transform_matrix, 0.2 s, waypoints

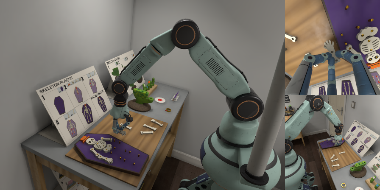R 490 96 71, 0 -1 -100, 86 51 -1, 7, tips 0 -11 144, 15 8 146, -6 0 145. Base. Camera 152 803 695, 28 -84 -47, -92 -37 11
matrix: -0.506 0.862 -0.002 0.490 0.862 0.506 -0.009 0.096 -0.006 -0.007 -1.000 0.071; gripper: 0.007; thumb: 0.000 -0.011 0.144; index: 0.015 0.008 0.146; middle: -0.006 0.000 0.145
base: 0.000 0.000 0.000

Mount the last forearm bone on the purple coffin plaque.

matrix: -0.595 0.804 -0.003 0.470 0.804 0.595 -0.001 0.139 0.001 -0.003 -1.000 0.063; gripper: 0.000; thumb: 0.000 -0.007 0.142; index: 0.004 0.002 0.140; middle: 0.005 -0.003 0.138
